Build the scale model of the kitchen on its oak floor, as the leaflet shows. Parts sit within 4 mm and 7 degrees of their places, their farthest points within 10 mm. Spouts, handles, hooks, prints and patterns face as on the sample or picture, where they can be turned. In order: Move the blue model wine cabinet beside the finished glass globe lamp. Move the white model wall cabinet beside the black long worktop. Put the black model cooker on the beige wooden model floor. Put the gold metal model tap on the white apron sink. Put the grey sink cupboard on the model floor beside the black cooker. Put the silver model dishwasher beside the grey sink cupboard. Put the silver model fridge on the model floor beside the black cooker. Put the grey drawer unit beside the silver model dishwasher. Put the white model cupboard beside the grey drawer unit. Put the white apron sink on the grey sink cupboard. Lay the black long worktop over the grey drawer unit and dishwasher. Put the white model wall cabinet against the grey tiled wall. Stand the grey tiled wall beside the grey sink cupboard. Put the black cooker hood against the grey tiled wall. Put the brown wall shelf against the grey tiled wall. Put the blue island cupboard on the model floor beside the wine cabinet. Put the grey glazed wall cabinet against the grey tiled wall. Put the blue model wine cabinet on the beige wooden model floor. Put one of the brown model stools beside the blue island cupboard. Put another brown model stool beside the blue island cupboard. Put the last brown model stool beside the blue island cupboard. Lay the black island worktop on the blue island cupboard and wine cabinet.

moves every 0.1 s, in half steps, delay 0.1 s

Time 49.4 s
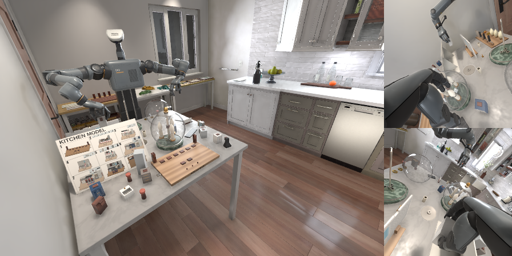C527 R350593486499600507589497545041t516517624i526574625m506574625r486542557e264535527 L463582567500600500561500580066t516494624i527412625m506412625r487460567e464555669

R532420530494470498500e519480489
R530428528494470498500
R528434526494472498500
R523452521496478498500
R517474515498484500500
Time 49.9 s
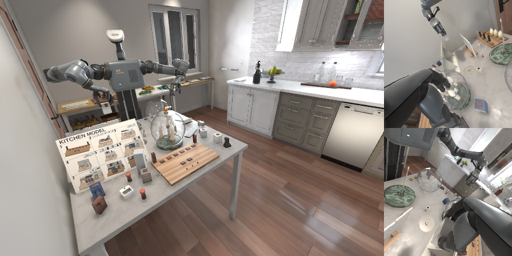C527 R358573494500600501573499568041t516517624i526574625m506574624r486542557e270531524 L463582567500600500561500580066t516494624i527412625m506412625r487460567e464556669

R511490509498490500500
R502498502500496500500
hold
hold
hold
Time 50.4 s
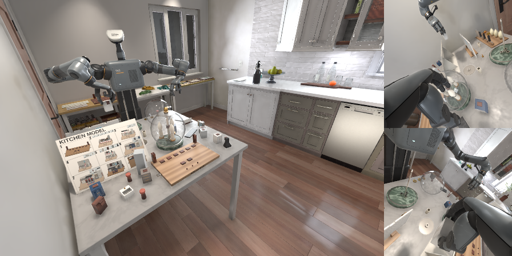C527 R360571495500600500569500573041t516517624i526574625m506574624r486542557e272532522 L463582567500600500561500580066t516494624i527412625m506412625r487460567e464556669

B500500504
B499500515
B498500531
R504498504 L502500504 B497500547
L504500508 B497500559
R506498506 B497500566
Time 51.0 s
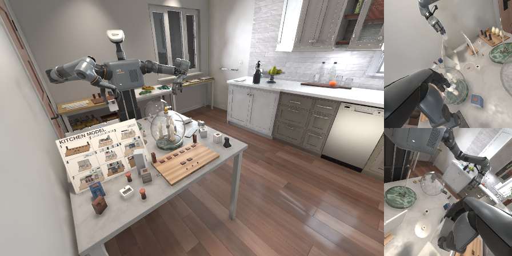C527 R370572497500600501563499578041t516517624i526574625m506574624r486542557e281532518 L467582577500600500554500584066t516494624i527412625m506412625r487460567e461556679

L502500504 B496500571
B496500571
B496500567
B496500559
R498498500 B497500549
